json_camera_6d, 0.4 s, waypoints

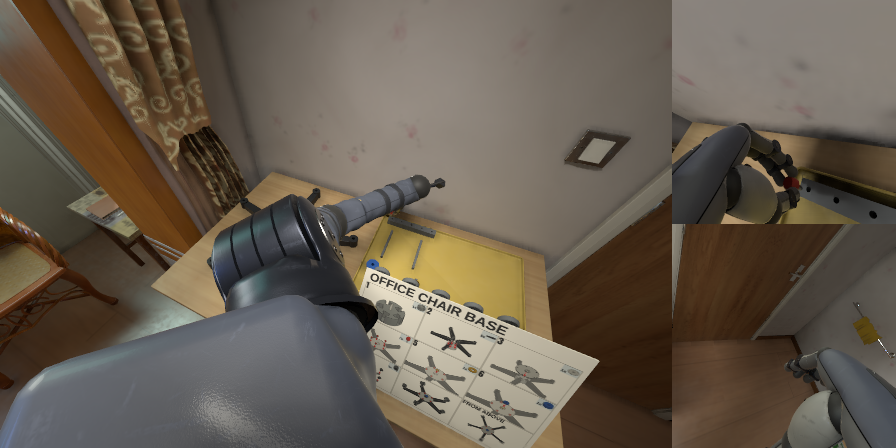R 490 341 13, 0 67 74, 95 -23 21, 96, tips 15 -12 123, 21 106 124, 4 106 125, -13 107 122, -28 104 102. L 213 -52 934, 0 67 74, 34 70 -63, 8, tips 16 -34 124, 24 -58 125, 6 -57 125, -9 -40 61, -21 -40 55. Base. Head 72 48. Camera 735, 0 -67 -74
{"right": {"position": [0.490, 0.341, 0.013], "rotation": [-0.315, -0.706, 0.634, 0.949, -0.234, 0.211], "gripper": 0.096, "thumb": [0.015, -0.012, 0.123], "index": [0.021, 0.106, 0.124], "middle": [0.004, 0.106, 0.125], "ring": [-0.013, 0.107, 0.122], "little": [-0.028, 0.104, 0.102]}, "left": {"position": [0.213, -0.052, 0.934], "rotation": [0.942, -0.253, 0.222, 0.337, 0.700, -0.630], "gripper": 0.008, "thumb": [0.016, -0.034, 0.124], "index": [0.024, -0.058, 0.125], "middle": [0.006, -0.057, 0.125], "ring": [-0.009, -0.040, 0.061], "little": [-0.021, -0.040, 0.055]}, "base": [0.000, 0.000, 0.000], "head": [1.250, 0.838]}

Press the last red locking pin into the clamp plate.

{"right": {"position": [0.489, 0.340, 0.012], "rotation": [-0.315, -0.706, 0.635, 0.949, -0.235, 0.210], "gripper": 0.096, "thumb": [0.015, -0.012, 0.123], "index": [0.021, 0.106, 0.124], "middle": [0.004, 0.106, 0.125], "ring": [-0.013, 0.107, 0.122], "little": [-0.028, 0.104, 0.102]}, "left": {"position": [0.118, -0.075, 0.903], "rotation": [0.927, -0.281, 0.247, 0.374, 0.686, -0.624], "gripper": 0.000, "thumb": [0.016, -0.050, 0.118], "index": [0.022, -0.050, 0.122], "middle": [0.006, -0.049, 0.122], "ring": [-0.009, -0.041, 0.057], "little": [-0.021, -0.041, 0.052]}, "base": [0.000, 0.000, 0.000], "head": [1.250, 0.838]}
